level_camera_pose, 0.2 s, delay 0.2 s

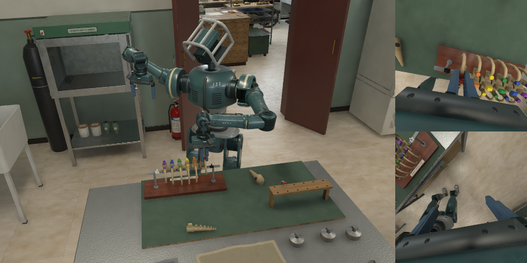R -316 664 1608, 0 100 0, -93 0 36, 110. L 4 879 1298, 1 100 -5, -99 1 -14, 11. Base. Camera 1079, -2 49 87, 100 3 0
R421666652500600500407500536110 L501720574501600495401501486011 B500500500

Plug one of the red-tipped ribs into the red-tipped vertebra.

L499722575502600494401501486000
